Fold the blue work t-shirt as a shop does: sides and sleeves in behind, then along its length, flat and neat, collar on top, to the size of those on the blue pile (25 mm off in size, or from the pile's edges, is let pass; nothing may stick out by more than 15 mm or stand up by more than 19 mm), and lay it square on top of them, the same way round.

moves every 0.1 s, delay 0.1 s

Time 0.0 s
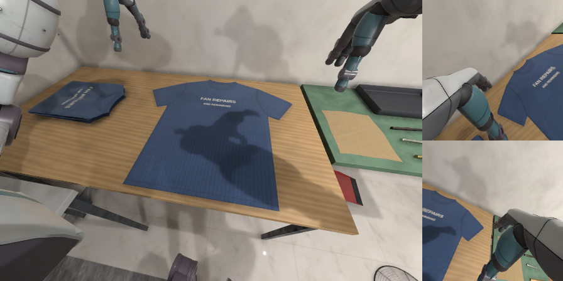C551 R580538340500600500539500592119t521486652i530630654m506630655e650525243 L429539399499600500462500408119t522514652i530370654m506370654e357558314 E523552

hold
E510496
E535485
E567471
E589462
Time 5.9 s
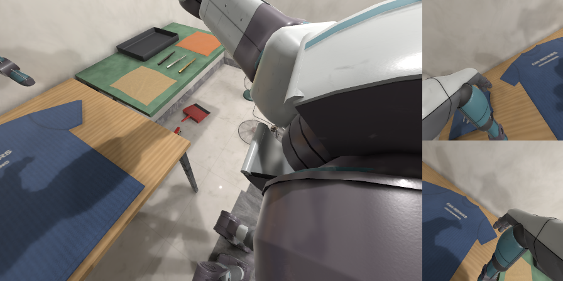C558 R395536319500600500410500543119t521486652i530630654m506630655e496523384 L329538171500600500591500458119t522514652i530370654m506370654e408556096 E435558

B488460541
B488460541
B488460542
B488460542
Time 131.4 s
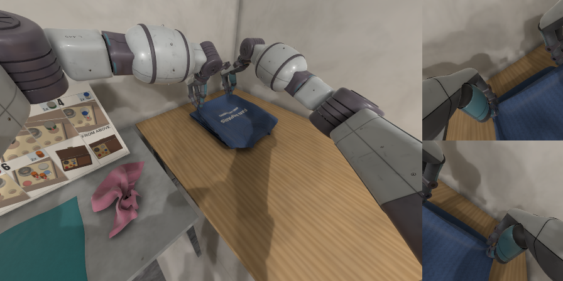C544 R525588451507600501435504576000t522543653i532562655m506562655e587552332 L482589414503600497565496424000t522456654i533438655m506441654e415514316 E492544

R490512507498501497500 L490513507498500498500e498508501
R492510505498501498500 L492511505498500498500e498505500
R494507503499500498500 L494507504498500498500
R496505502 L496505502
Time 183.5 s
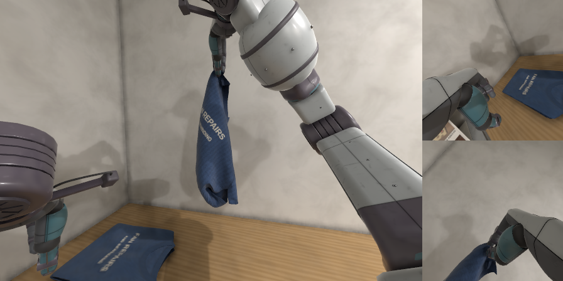C505 R506445383502569572502428569000t521541653i528561654m504559654e586500353 L417559313487598511575517436045t521475653i530409655m506409655e369505203 E455505

R503602500e541546501
R501553499499500500500e518523500
R498483498e494490499
R497415499m502492496e468462500
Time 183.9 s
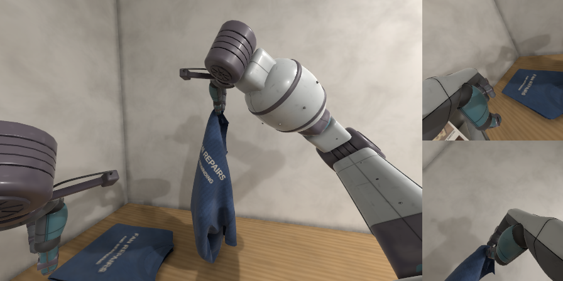C505 R506477383503569573503427569000t521541653i528561654m505559654e600515352 L417559313487598511575517436045t521475653i530409655m506409655e368504202 E455505

R498384499500499500500e451451500
R499422499e464467499
R500482500e492494500
R502554502501501500500e527525502
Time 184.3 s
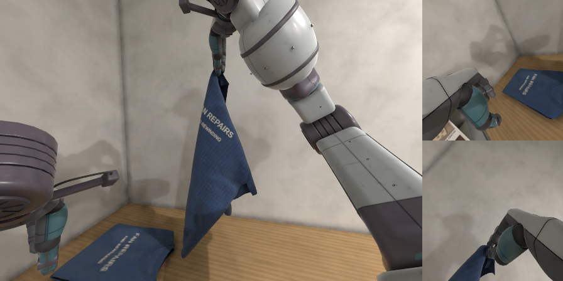C505 R506441383502570572502428570000t521541653i528561654m505559654e586500353 L417559313487598511575517436045t521475653i530409655m506409655e369504204 E455505

R503608502e549547501
R503603501e542545500
R501552499499500500500
R498482497
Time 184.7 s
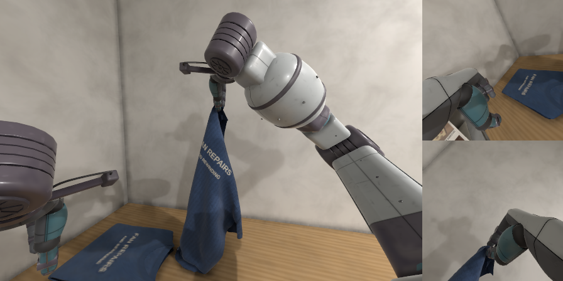C505 R507477383503568573503427568000t521541653i528561654m505559654e599514352 L417559313487598511575517436045t521475653i530409655m506409655e368505202 E455505

R497415498
R498385499e452450499
R499423499500499500500e465468499
R500474501
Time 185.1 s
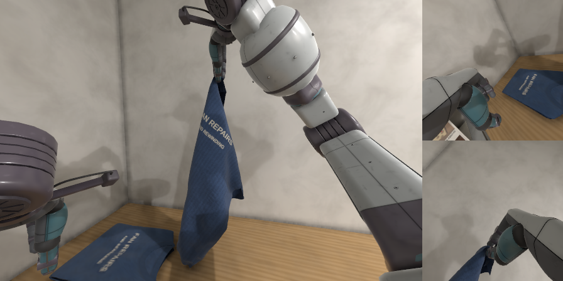C505 R506443383502570571502429570000t521541653i528561654m505559654e588502353 L417559313487598511575517436045t521475653i530409655m506409655e369504203 E455505

hold
hold
hold
hold
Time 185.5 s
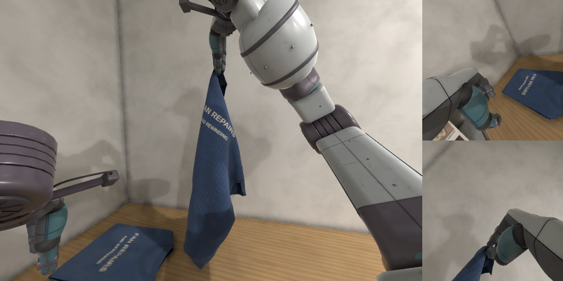C505 R506441383502570572502428570000t521541653i528561654m505559654e585499352 L417559313487598511575517436045t521475653i530409655m506409655e368504202 E455505

R499500499
hold
hold
hold
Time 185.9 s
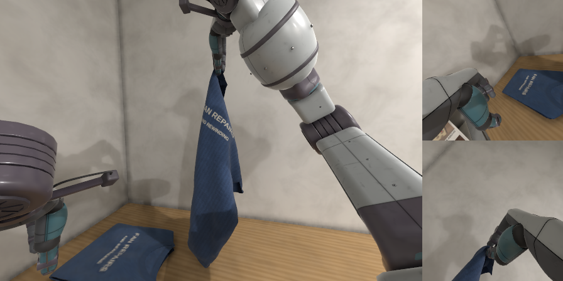C505 R506441383502569572502428569000t521541653i528561654m505559654e585500352 L417559313487598511575517436045t521475653i530409655m506409655e369504203 E455505

hold
hold
hold
hold
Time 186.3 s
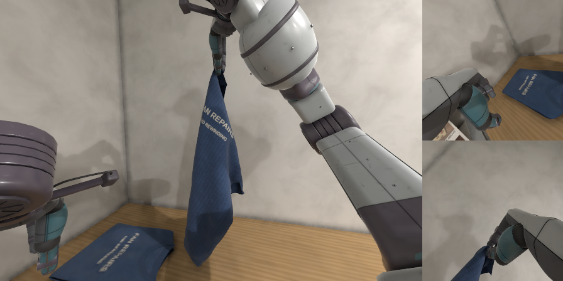C505 R506441383502569572502428569000t521541653i528561654m505559654e585500352 L417559313487598511575517436045t521475653i530409655m506409655e369504203 E455505

hold
hold
hold
hold
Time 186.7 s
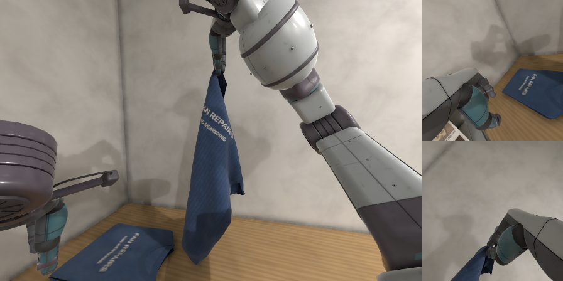C505 R506441383502569572502428569000t521541653i528561654m505559654e585500352 L417559313487598511575517436045t521475653i530409655m506409655e369504203 E455505

hold
hold
hold
hold
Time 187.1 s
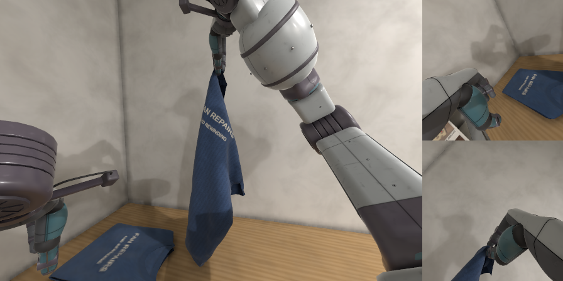C505 R506441383502569572502428569000t521541653i528561654m505559654e585500352 L417559313487598511575517436045t521475653i530409655m506409655e369504203 E455505

hold
hold
hold
hold
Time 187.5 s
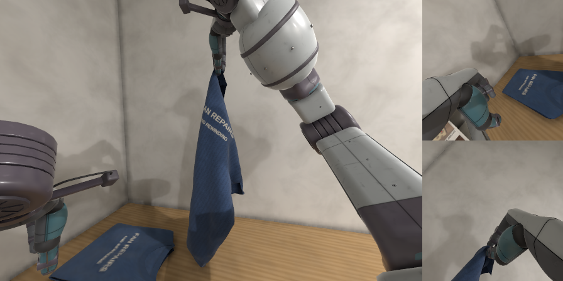C505 R506441383502569572502428569000t521541653i528561654m505559654e585500352 L417559313487598511575517436045t521475653i530409655m506409655e369504203 E455505

hold
hold
hold
hold
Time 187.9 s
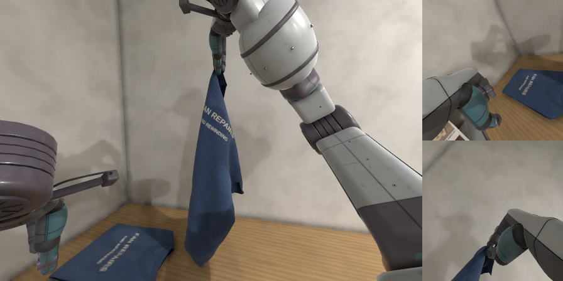C505 R506441383502569572502428569000t521541653i528561654m505559654e585500352 L417559313487598511575517436045t521475653i530409655m506409655e369504203 E455505

hold
hold
hold
hold
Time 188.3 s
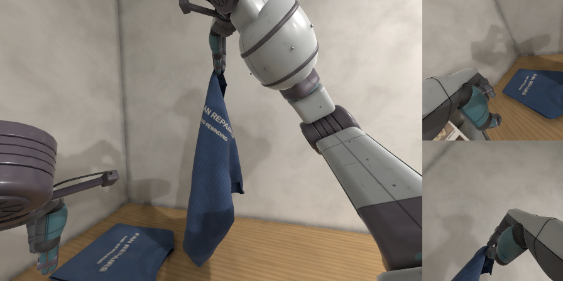C505 R506441383502569572502428569000t521541653i528561654m505559654e585500352 L417559313487598511575517436045t521475653i530409655m506409655e369504203 E455505

hold
hold
hold
hold
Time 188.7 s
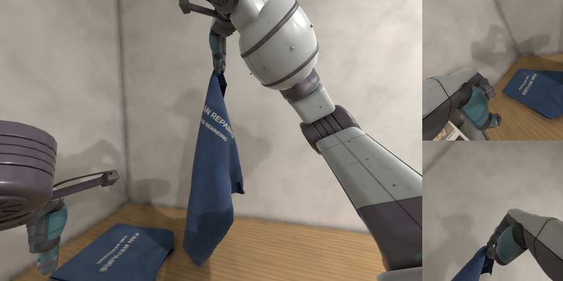C505 R506441383502569572502428569000t521541653i528561654m505559654e585500352 L417559313487598511575517436045t521475653i530409655m506409655e369504203 E455505

hold
hold
hold
hold
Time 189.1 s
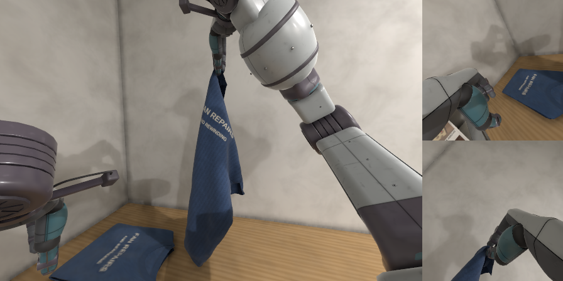C505 R506441383502569572502428569000t521541653i528561654m505559654e585500352 L417559313487598511575517436045t521475653i530409655m506409655e369504203 E455505

hold
hold
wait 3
R503502500501501500500
R506505500502501500500
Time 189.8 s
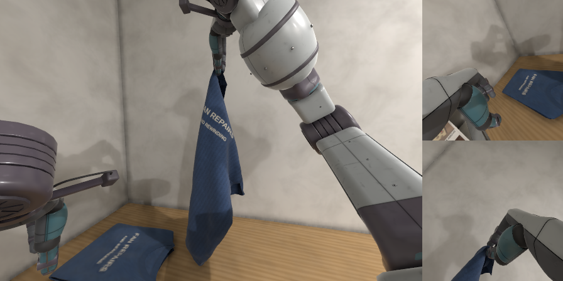C505 R507441383502569572502428569000t521541653i528561654m505559654e585500352 L417559313487598511575517436045t521475653i530409655m506409655e369504203 E455505

R510508502504500500500e508515504
R513511503505500500500e509522507
R518514503505500500500e513526506
R522516501505500500500e516529505
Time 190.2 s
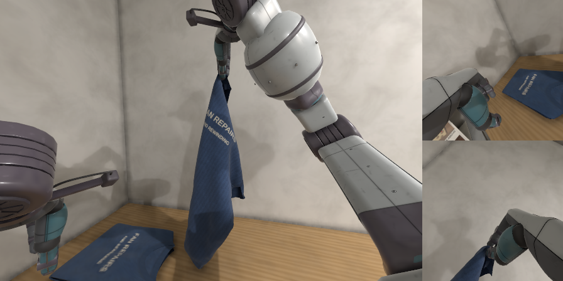C505 R511446384503564576502424564000t521541653i528561654m505559654e588506354 L417559313487598511575517436045t521475653i530409655m506409655e369505203 E455505

R529518498504501500500e518530503
R536520495502502500500e522531501
R542523493502502500500e530533496
R546525492501503500500e540529488
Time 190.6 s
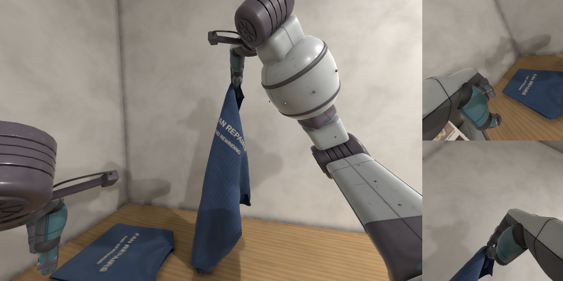C505 R525454383504560580503420560000t521541653i528561654m505559654e597519355 L417559313487598511575517436045t521475653i530409655m506409655e369505203 E455505

R546526491499503500500e542525483
R543527489498503500500
R539529489496503500500
R537530490495503500500
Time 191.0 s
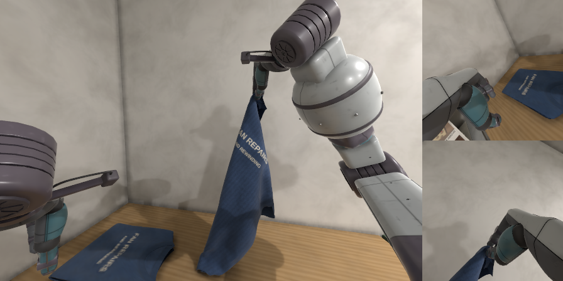C505 R544466379507560580506420560000t521541653i528561654m505559654e615531349 L417558313487598511575517436045t521475653i530409655m506409655e369505203 E455505

R536531489495503501500
R536531488495503501500
R536531488495503500500
R535532488496503500500
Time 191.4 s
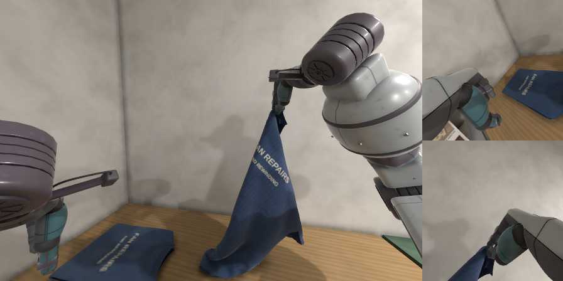C505 R560480374510565575509424564000t521541653i528561654m505559654e631541337 L417559313487598511575517436045t521475653i530409655m506409655e369504203 E455505

R534533488496503501500e540520454
R534532488495503501500e540519450
R534531488494502501500e538514443
R534531488494502502500e535517441
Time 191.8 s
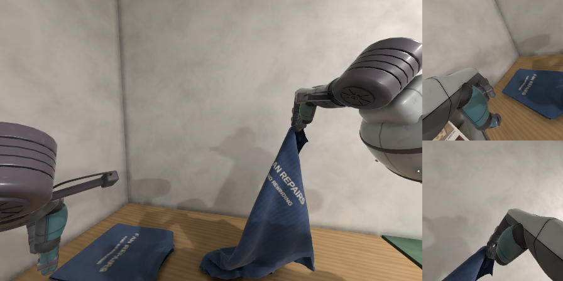C505 R575495369513569571512428568000t521541653i528561654m505559654e649551318 L417559313487598511575517436045t521475653i530409655m506409655e369504203 E455505

R533531488494502502500e532514436
R533532488494502501500e527516436
R532532488494502502500e520521444
R532532488494502502500e513527450
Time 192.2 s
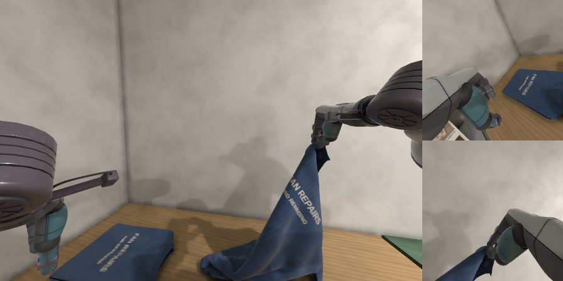C505 R590509363514575564516434574000t521541653i528561654m505559654e663557291 L417559313487598511575517436045t521475653i530409655m506409655e369504203 E455505

R531532488493502502500e509527454
R532532489493502502500e505527456
R532531490494502502500e502529458
R532532489494502501500e500529457
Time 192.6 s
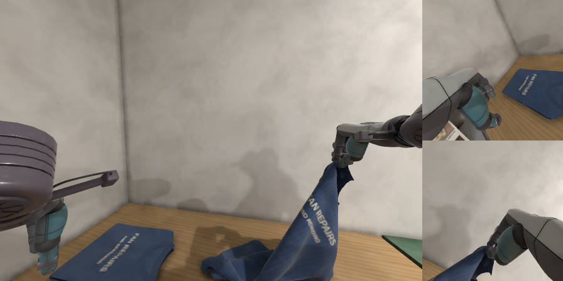C505 R604523358514581556520442579000t521541653i528561654m505559654e667569269 L417559313487598511575517436045t521475653i530409655m506409655e369504203 E455505

R531533489494501501500e497528456
R529534488494501501500e493534465
R527532489494501502500e491534472
R525530491494500502500e490528474
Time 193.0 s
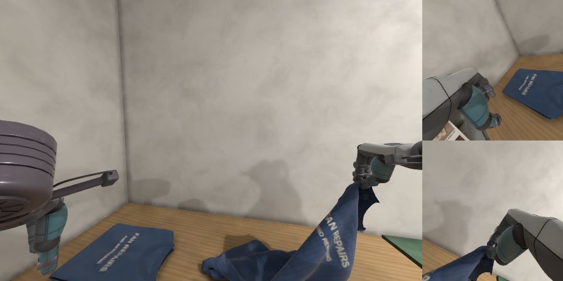C505 R617538353513586549523449583000t521541653i528561654m505559654e666583252 L417558313487598511575517436045t521475653i530409655m506409655e369504203 E455505

R523526493494500501500e493520473
R520523493495500501500e491522484
R516519494496500501500e488530501
R514516496497501501500e486533513
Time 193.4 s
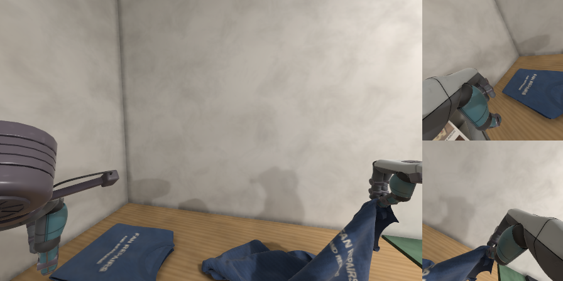C505 R626550349511590542523456587000t521541653i528561654m505559654e662595242 L417559313487598511575517436045t521475653i530409655m506409655e369505203 E455505

R511513497e487527513
R508509498498500500500e490519512
R504504498e495509508
hold
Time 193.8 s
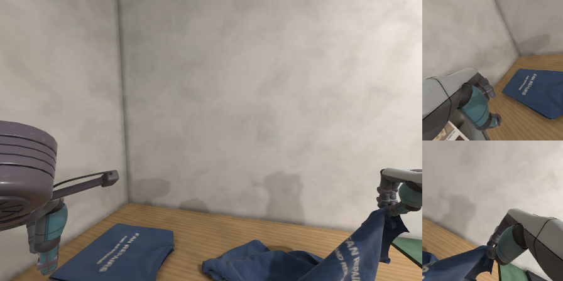C505 R630555348510591540524459588000t521541653i528561654m505559654e656607246 L417559313487598511575517436045t521475653i530409655m506409655e369504203 E455505

R500499500
hold
hold
hold
hold
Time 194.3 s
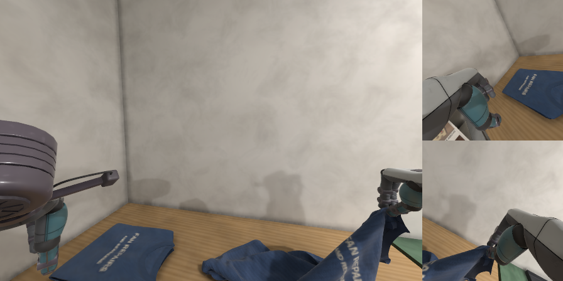C505 R630555348511591539524459588000t521541653i528561654m505559654e656608247 L417559313487598511575517436045t521475653i530409655m506409655e369504203 E455505

hold
E496511
E486536
E473569
E462595
E458605
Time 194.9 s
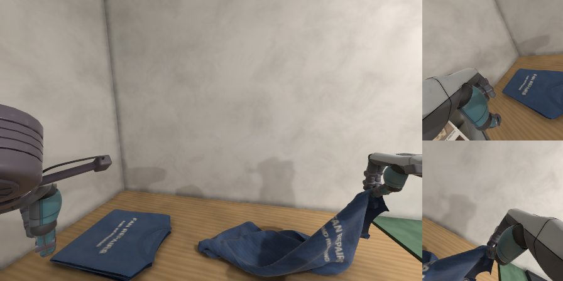C512 R624552354509591540520459589000t521541653i528561654m505559654e655605254 L413555309486598511578517440045t521475653i530409655m506409655e370501196 E452512

E463594
E475564
hold
hold
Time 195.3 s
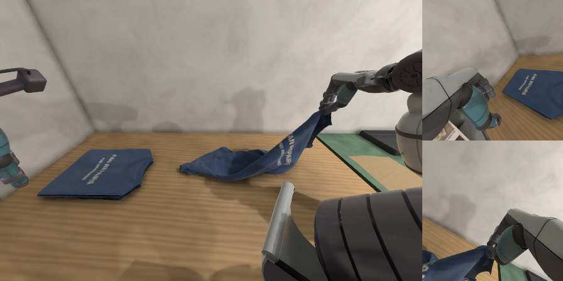C535 R602542375502591541505459591000t521541653i528561654m505559654e648595281 L401546297485598508587517453045t521475653i530409655m506409655e376492179 E443535

hold
hold
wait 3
R499500500
R498500501 B500500499
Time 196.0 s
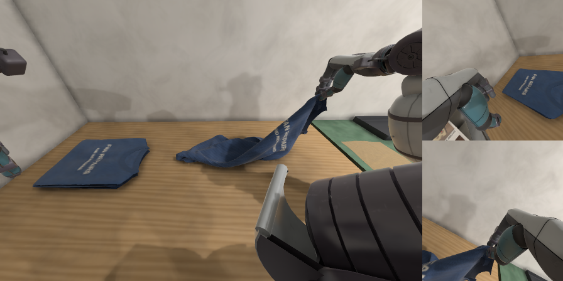C538 R600541377502591541504459591000t521541653i528561654m505559654e647594284 L400545296485598508587517455045t521475653i530409655m506409655e377491177 E442538

R497500502 B499500498
R495500502500499500500 B499501497
R494500502 B498501496
R493499503500499500500 B498501495
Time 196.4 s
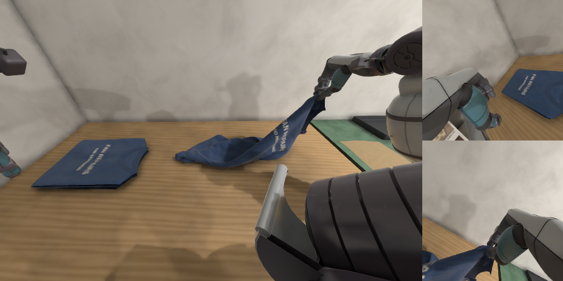C538 R598541378502591541503459591000t521541653i528561654m505559654e647593285 L400545296485598508587517455045t521475653i530409655m506409655e377491177 E442538

R492499505 B498501494
R490500506500498500500e498498510 B498501493
R488500506 B497501492
R488500506500498500500 B497501491
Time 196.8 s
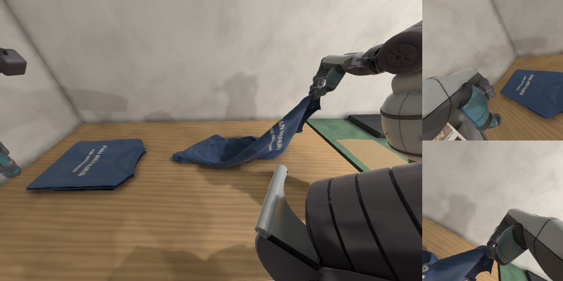C538 R595541380501591541501459591000t521541653i528561654m505559654e647592288 L400545296485598508587517455045t521475653i530409655m506409655e377491177 E442538

R487500506500498500500 B497501490
R484500507500498501500e499496512 B496501489
R483500508500498501500e498496514 B496501489
R483500508500497500500e498495514 B496502488
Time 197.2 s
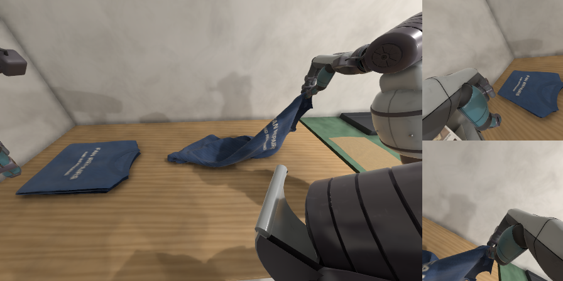C538 R588541382500591541499459591000t521541653i528561654m505559654e647590292 L400545296485598508587517455045t521475653i530409655m506409655e377491177 E442538

R481500508500497500500e498494514 B495502487
R479500508500497500500e498493515 B495502486
R478500508500497500500e498492516 B495502485
R477500509500497500500e498492517 B494502484
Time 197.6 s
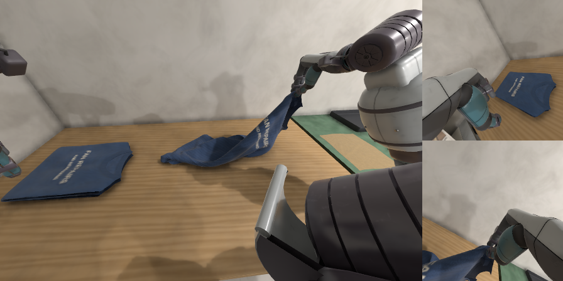C538 R580541386498591540495459591000t521541653i528561654m505559654e646588298 L399545296485598508587517455045t521475653i530409655m506409655e377491177 E442538

R476500509500497500500e497492518 B494502484
R475500509500496500500e497491518 B494503484
R473499509500496501500e497490518 B494503483
R472499509501496501500e496490518 B494503481
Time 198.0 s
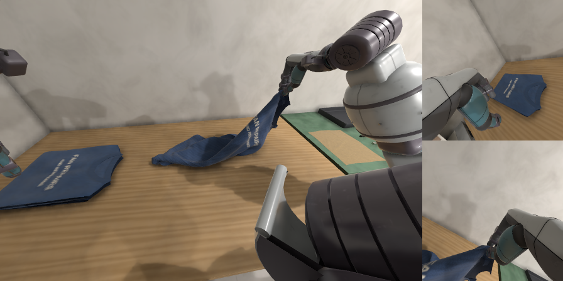C538 R569541390496592540491460591000t521541653i528561654m505559654e645584306 L400545296484598508587517455045t521475653i530409655m506409655e377491177 E442538

R471500509501496500500e495490520 B493503481
R470501509500496500500e494489522 B493503480
R469500509500496500500e493487523 B493502480
R468500508500496500500e494487522 B493503479
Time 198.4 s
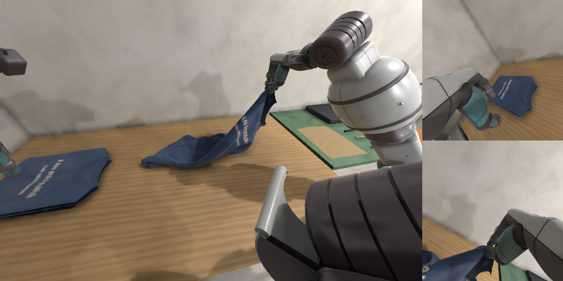C538 R557541394494591540486459590000t521541653i528561654m505559654e643579315 L400545296485598508587517455045t521475653i530409655m506409655e377491177 E442538

R467500508500495501500e491487522 B492503479
R466499507500495501500e490486523 B492503478
R466499507500496500500e491485524 B492503478
R465500507500495500500e489484524 B492503477
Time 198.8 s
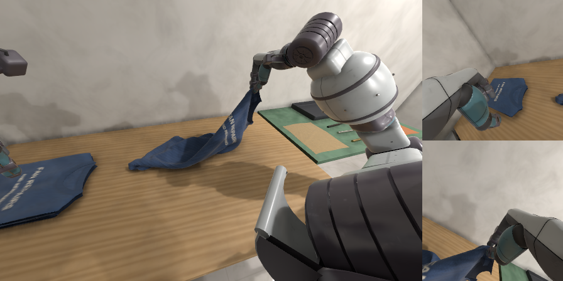C538 R542541398491591539480460589000t521541653i528561654m505559654e640573325 L399545296485598508587517455045t521475653i530409655m506409655e377491177 E442538

R463500507500495500500e489484524 B492503477
R463500506501495500500e488484523 B492504476
R463500505501495501500e487484522 B492504476
R462500504500495501500e485482523 B491504476
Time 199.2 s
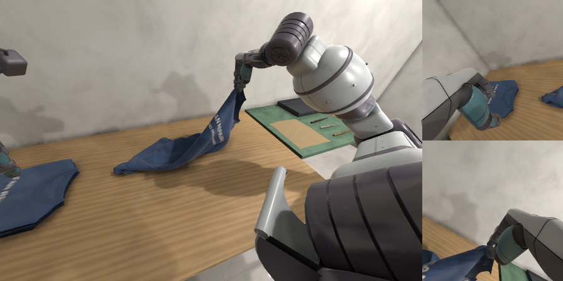C538 R526541401489591539473460587000t521541653i528561654m505559654e634565336 L400545296485598508587517455045t521475653i530409655m506409655e377491177 E442538

R462500504500495500500e483482524 B491503476
R462500503500495500500 B491503475
R461500503500495501500 B492504475
R460500502500495501500 B492504475
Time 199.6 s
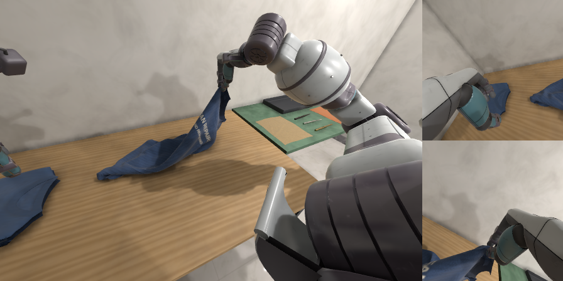C538 R509541402486591538467460585000t521541653i528561654m505559654e627556347 L400545296485598508587517455045t521475653i530409655m506409655e377491177 E442538

R459499500500495500500 B491504475
R460500500500495500500e476482522 B491503475
R461500500500495501500 B491503475
R461500499501494501500 B491504475
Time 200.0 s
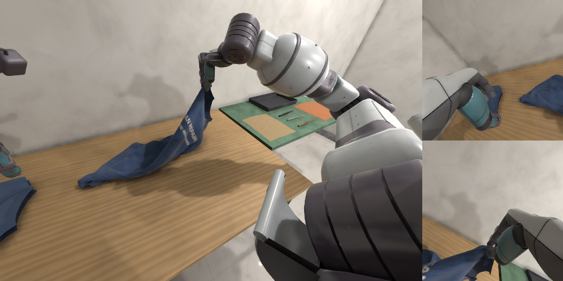C538 R491541403483592536461460583000t521541653i528561654m505559654e618547357 L400545296485598508587517455045t521475653i530409655m506409655e377491177 E442538

R460501498500494500500 B491504475
R460499496500495500500 B491504475
R460499496500495501500 B491504475
R461500496500495501500 B491503475
